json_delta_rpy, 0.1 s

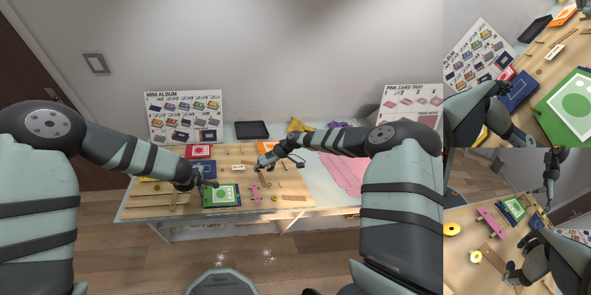R 520 -216 63, 0 1 -100, -5 100 1, 19, tips 13 18 91, 14 61 92, 6 37 61, -8 33 55. L 478 54 75, 2 -12 -99, -100 0 -2, 81, tips 13 22 96, 18 -101 97, 3 -102 98, -11 -102 95. Base. Camera 135 -6 616, 71 -4 -71, -6 -100 0

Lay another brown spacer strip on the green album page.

{"right": {"position": {"x": 3.6, "y": 0.0, "z": -1.5}, "grip": 0.25}, "left": {"position": {"x": 9.7, "y": 21.7, "z": -1.3}, "rotation": {"roll": 0.7, "pitch": 0.0, "yaw": 0.0}}}
